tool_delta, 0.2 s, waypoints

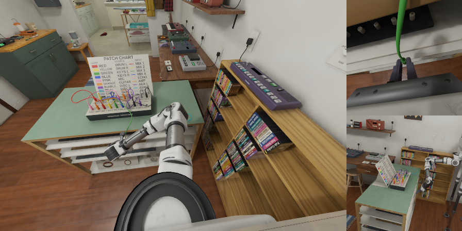R -311 723 376, -8 79 61, 99 0 13, 13. Base. Camera 1357, 0 75 66, 100 0 0

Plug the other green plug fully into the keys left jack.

R528497451499499502487 B500500500
